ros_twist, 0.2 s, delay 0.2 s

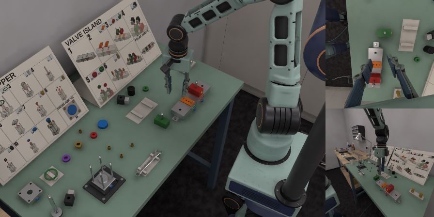R 405 -111 136, 0 -1 -100, 98 18 0, 45. Base. Camera 8 765 1115, 31 -59 -75, -89 -46 0

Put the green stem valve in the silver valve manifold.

twist: {linear: {x: 0.039, y: 0.119, z: -0.038}, angular: {x: 0.00, y: -0.04, z: 2.03}}
gripper: {position: 0.045}
cmd_vel: {linear: {x: 0.000, y: 0.000}, angular: {z: 0.00}}
